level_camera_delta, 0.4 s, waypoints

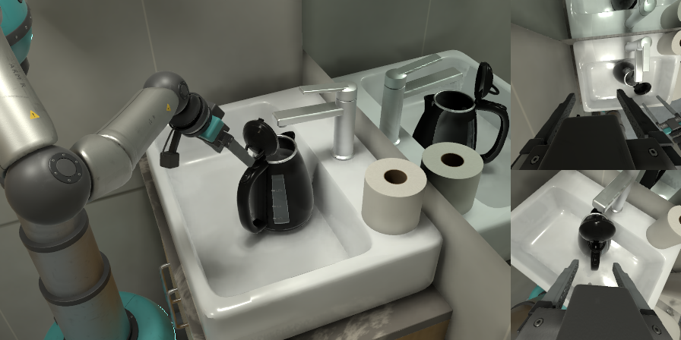R -78 620 796, 36 84 40, 77 -3 -64, 66. L -5 382 1105, 0 100 0, 34 0 -94, 80. Camera 904, -4 64 77, 100 6 0

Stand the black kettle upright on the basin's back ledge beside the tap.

R503552500498489499500 L500500500
